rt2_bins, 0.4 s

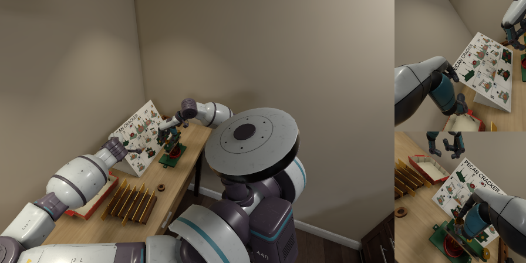R 668 -188 185, 1 0 -100, 80 61 1, 11, tips 22 37 153, 24 80 154, 9 56 79. L 730 80 233, 33 -7 -94, -84 43 -32, 23, tips 24 -28 133, 25 -89 136, 9 -54 93. Base. Camera -61 406 1011, 51 -59 -63, -73 -68 6

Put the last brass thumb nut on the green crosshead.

0 128 129 122 128 126 128 255 128 128 128 128 128 128 128 128 128 128 128 128 128 128 128 206 128 128 128 128 128 128 128 128 128 128 128 128
